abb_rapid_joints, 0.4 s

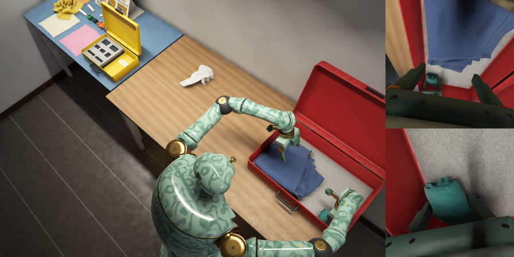R joints 111 35 -110 63 -110 108 -114, 612 -316 41, -20 -6 -98, 95 25 -21, 76. L joints 118 20 -86 80 133 -93 14, 592 10 212, 9 -37 -93, 97 25 0, 99. Torso joints 191. Base. Camera -18 -389 1533, 17 49 -86, 88 -47 -9
T_ROB_R: MoveAbsJ [111.2,35.3,-110.4,63.1,-110.3,107.6,-113.9], vmax, fine, tool0;
T_ROB_R: g_MoveTo 75.6;
T_ROB_L: MoveAbsJ [117.6,20.0,-86.3,80.3,133.4,-93.2,13.9], vmax, fine, tool0;
T_ROB_L: g_MoveTo 98.5;
Set_torso [190.7];
Set_base [0.0,0.0,0.0];

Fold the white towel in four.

T_ROB_R: MoveAbsJ [114.0,35.0,-110.8,62.7,-110.2,109.9,-115.4], vmax, fine, tool0;
T_ROB_R: g_MoveTo 79.5;
Set_base [0.0,-0.2,0.0];
